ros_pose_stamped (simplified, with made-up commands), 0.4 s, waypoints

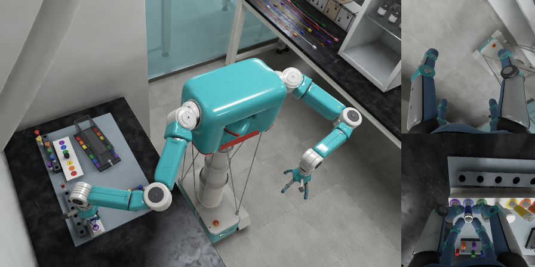R 96 -722 100, -1 1 -100, -74 67 1, 22, tips 0 -18 123, 18 0 123, 0 18 123, -18 0 123. L 394 144 152, 0 0 -100, 0 -100 0, 126, tips 0 73 123, 73 0 123, 0 -73 123, -73 0 123. Base. Camera 780 -725 1483, -50 37 -79, 49 86 9
right_pose: {position: {x: 0.0963, y: -0.7216, z: 0.1002}, orientation: {x: 0.403, y: -0.915, z: -0.006, w: 0.000}}
right_gripper: {position: 0.0224}
right_thumb: {thumb_x: 0.0000, thumb_y: -0.0179, thumb_z: 0.1230}
right_index: {index_x: 0.0179, index_y: 0.0000, index_z: 0.1228}
right_middle: {middle_x: 0.0000, middle_y: 0.0179, middle_z: 0.1231}
right_ring: {ring_x: -0.0176, ring_y: 0.0000, ring_z: 0.1227}
left_pose: {position: {x: 0.3938, y: 0.1441, z: 0.1519}, orientation: {x: -1.000, y: 0.000, z: 0.001, w: 0.000}}
left_gripper: {position: 0.1261}
left_thumb: {thumb_x: 0.0000, thumb_y: 0.0727, thumb_z: 0.1231}
left_index: {index_x: 0.0728, index_y: 0.0000, index_z: 0.1231}
left_middle: {middle_x: 0.0000, middle_y: -0.0728, middle_z: 0.1231}
left_ring: {ring_x: -0.0728, ring_y: 0.0000, ring_z: 0.1231}
base: {forward: 0.0000, left: 0.0000, turn_left: 0.000}

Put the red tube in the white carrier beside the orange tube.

right_pose: {position: {x: 0.0811, y: -0.7258, z: 0.1318}, orientation: {x: 0.401, y: -0.916, z: -0.006, w: 0.001}}
right_gripper: {position: 0.0296}
right_thumb: {thumb_x: 0.0000, thumb_y: -0.0214, thumb_z: 0.1231}
right_index: {index_x: 0.0215, index_y: 0.0000, index_z: 0.1229}
right_middle: {middle_x: 0.0000, middle_y: 0.0216, middle_z: 0.1231}
right_ring: {ring_x: -0.0212, ring_y: 0.0000, ring_z: 0.1228}
left_pose: {position: {x: 0.3938, y: 0.1441, z: 0.1519}, orientation: {x: -1.000, y: 0.000, z: 0.000, w: 0.000}}
